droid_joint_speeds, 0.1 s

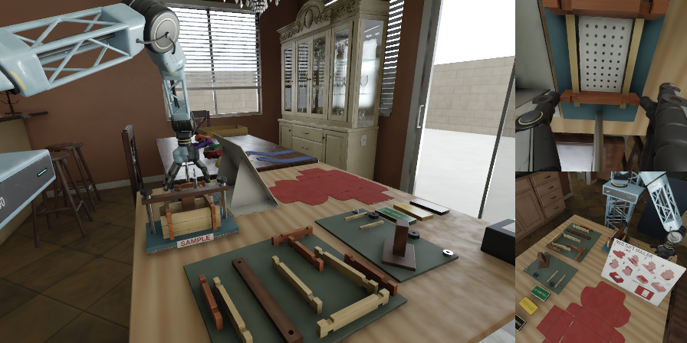R joints -27 63 36 85 -45 44 -101, 556 598 60, 0 6 -100, -100 0 0, 142, tips 0 -85 176, 30 106 172, 0 80 178, -30 106 172. Torso joints 529. Base. Camera 411 -574 439, 37 88 -29, 92 -40 -4

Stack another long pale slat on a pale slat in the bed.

[0.01, -0.06, 0.04, 0.00, 0.04, 0.07, -0.03, 0.02, 0.000, 0.000, 0.000, 0.000, 0.058, -0.045, 0.000, 0.000, 0.000, 0.000, 0.058, -0.045, -0.001, 0.000, 0.000, 0.00]
